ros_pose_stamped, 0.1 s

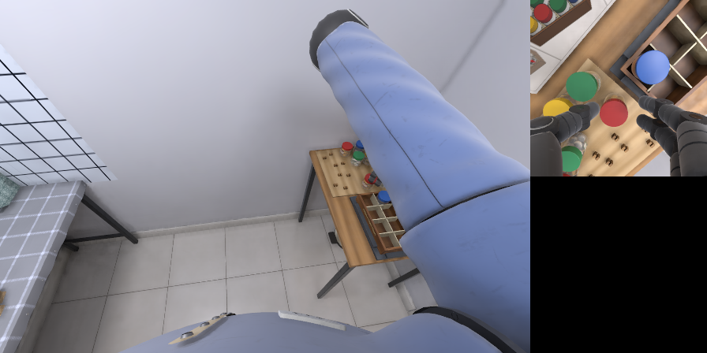R 730 -523 116, -1 0 -100, -71 70 1, 56, tips 0 -40 176, 15 39 178, -15 39 178. Base. Camera 134 -7 893, 61 -1 -79, -2 -100 0
pose: {position: {x: 0.7304, y: -0.5231, z: 0.1163}, orientation: {x: 0.386, y: -0.923, z: -0.002, w: 0.006}}
gripper: {position: 0.0561}
thumb: {thumb_x: 0.0000, thumb_y: -0.0398, thumb_z: 0.1762}
index: {index_x: 0.0152, index_y: 0.0387, index_z: 0.1783}
middle: {middle_x: -0.0152, middle_y: 0.0388, middle_z: 0.1782}
base: {forward: 0.0000, left: 0.0000, turn_left: 0.000}

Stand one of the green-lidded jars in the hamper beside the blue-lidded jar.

pose: {position: {x: 0.7797, y: -0.5151, z: 0.1115}, orientation: {x: 0.393, y: -0.919, z: -0.001, w: 0.003}}
gripper: {position: 0.0560}
thumb: {thumb_x: 0.0000, thumb_y: -0.0394, thumb_z: 0.1763}
index: {index_x: 0.0152, index_y: 0.0389, index_z: 0.1783}
middle: {middle_x: -0.0152, middle_y: 0.0393, middle_z: 0.1782}
base: {forward: 0.0001, left: 0.0001, turn_left: 0.000}
